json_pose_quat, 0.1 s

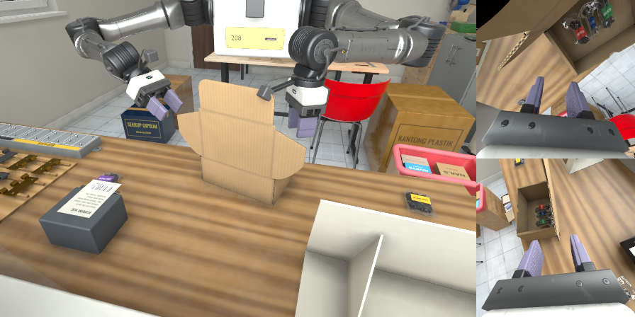R 509 -174 198, 28 74 -61, 93 -36 -1, 48. L 557 159 196, 0 0 -100, -93 -37 0, 40. Base. Camera 1151 102 480, -83 -12 -54, -15 99 1
{"right": {"position": [0.509, -0.174, 0.198], "rotation": [0.254, -0.741, -0.505, -0.363], "gripper": 0.048}, "left": {"position": [0.557, 0.159, 0.196], "rotation": [0.000, 0.828, -0.561, 0.002], "gripper": 0.040}, "base": [0.000, 0.000, 0.000]}

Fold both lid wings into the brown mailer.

{"right": {"position": [0.510, -0.175, 0.199]}, "left": {"position": [0.590, 0.186, 0.219], "rotation": [0.002, 0.709, -0.706, -0.001]}}
